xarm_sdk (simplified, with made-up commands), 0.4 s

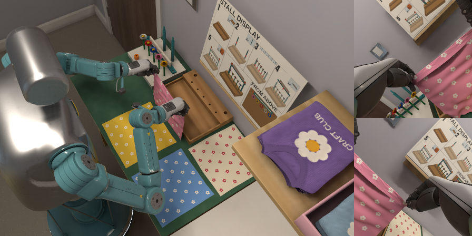R 507 -112 237, 44 0 -90, 90 1 44, 0, tips 13 43 124, 22 48 125, 4 43 123. L 491 115 224, 43 0 -90, -90 0 -43, 0, tips 19 -73 112, 21 -77 126, 5 -41 119. Base. Camera 101 -702 1399, 28 43 -86, 85 -52 2
right.set_servo_cartesian([506.6, -112.1, 236.6, 153.8, 0.1, 90.4])
right.set_gripper_position(0)
right.move_thumb(13.4, 43.4, 124.0)
right.move_index(21.7, 47.9, 124.9)
right.move_middle(4.3, 43.0, 123.0)
left.set_servo_cartesian([490.7, 114.5, 224.1, -154.3, 0.2, -89.8])
left.set_gripper_position(0)
left.move_thumb(18.7, -73.1, 111.6)
left.move_index(21.5, -77.2, 126.2)
left.move_middle(5.0, -40.7, 119.2)
base.move(0.0, 0.0, 0.0)

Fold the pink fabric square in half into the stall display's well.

right.set_servo_cartesian([545.3, -111.7, 233.4, 150.6, 0.0, 90.4])
right.move_thumb(20.3, 78.7, 104.0)
right.move_index(17.7, 23.5, 111.0)
right.move_middle(5.3, 35.4, 118.2)
left.set_servo_cartesian([530.1, 114.4, 220.2, -151.1, -0.2, -89.8])
left.set_gripper_position(4)
left.move_thumb(20.1, -80.3, 105.9)
left.move_index(21.0, -70.8, 125.6)
left.move_middle(5.0, -40.0, 118.8)
base.move(-0.1, 0.3, 0.0)
